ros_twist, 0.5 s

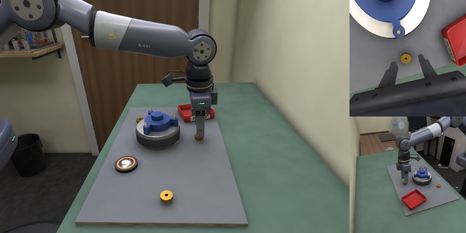R 715 -118 52, 6 7 -100, 31 95 9, 50. Camera 496 -612 365, 25 85 -46, 95 -30 -3

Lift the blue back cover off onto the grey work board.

twist: {linear: {x: -0.024, y: 0.021, z: 0.133}, angular: {x: 0.94, y: -0.25, z: -1.44}}
gripper: {position: 0.050}
